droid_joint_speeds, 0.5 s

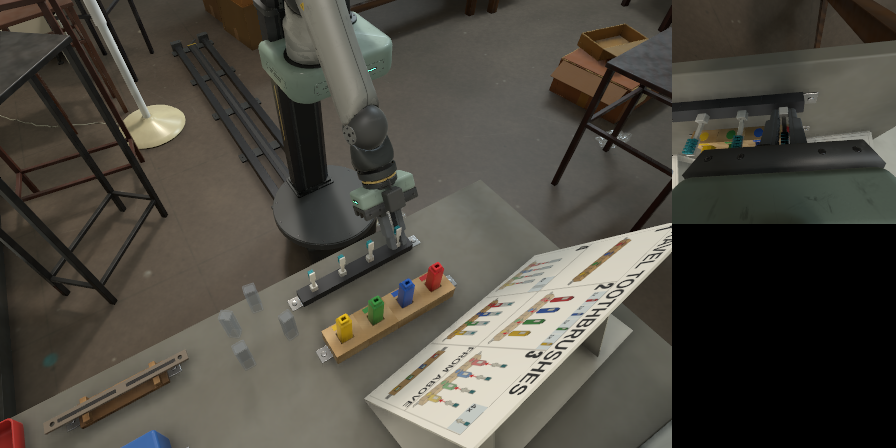R joints 32 44 20 104 -35 6 13, 645 -148 35, 50 0 -87, 0 100 0, 12. Torso joints 499. Camera 1018 -453 688, -56 27 -78, 50 87 -6

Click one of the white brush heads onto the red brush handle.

[0.12, -0.07, 0.20, -0.10, 0.05, 0.23, -0.07, 1.00, 0.000]
